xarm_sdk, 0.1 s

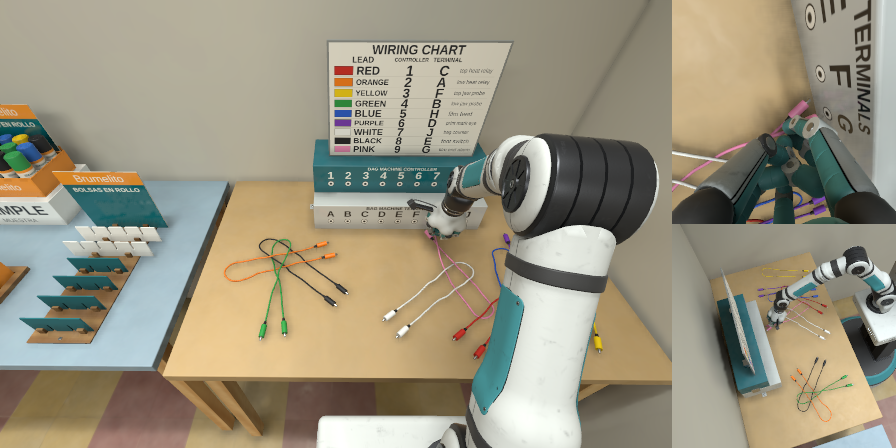R 650 -110 884, 26 -1 -96, 28 -95 8, 9, tips 0 23 109, 11 -5 147, 7 10 147, 2 -2 127, 21 10 84. Base. Head 0 45. Camera 24 186 1557, 71 0 -71, 0 -100 0
arm.set_servo_cartesian([650.3, -109.9, 884.0, 175.1, -14.4, 17.8])
arm.set_gripper_position(49)
arm.move_thumb(0.0, 23.2, 108.6)
arm.move_index(11.4, -4.7, 146.8)
arm.move_middle(6.8, 9.6, 146.5)
arm.move_ring(1.7, -2.1, 127.4)
arm.move_little(21.0, 10.0, 84.4)
base.move(0.0, 0.0, 0.0)
head.move(0.1, 45.0)

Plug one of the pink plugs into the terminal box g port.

arm.set_servo_cartesian([656.3, -110.5, 884.5, 175.2, -13.9, 17.8])
arm.set_gripper_position(91)
arm.move_thumb(0.0, 28.2, 99.8)
arm.move_index(8.9, 1.4, 144.6)
arm.move_middle(8.6, 2.9, 144.1)
arm.move_ring(6.9, -9.3, 116.9)
arm.move_little(20.0, 7.0, 92.5)
base.move(0.2, 0.1, 0.0)
